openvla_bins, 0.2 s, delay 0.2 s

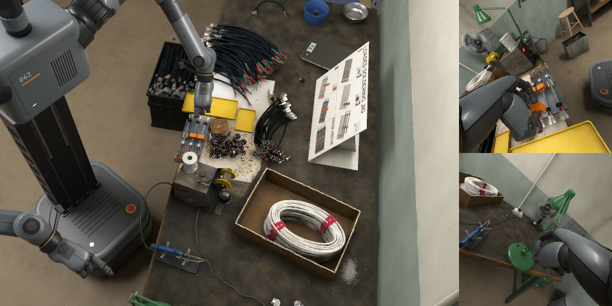R -397 332 1387, 19 64 75, 85 27 -45, 0, tips 35 77 94, 30 110 121, 6 40 64, -13 37 60. L -115 -160 1883, -5 53 84, 1 -84 54, 4, tips 17 -31 107, 25 -60 109, 6 -44 65, -13 -41 58. Base. Camera 2322, 4 -54 -84

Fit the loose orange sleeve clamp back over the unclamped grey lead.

128 128 128 128 128 128 0 128 128 128 128 128 128 128 128 128 128 128 128 113 150 121 128 128 128 0 128 128 128 128 128 128 128 128 128 128 128 128 128 128 128
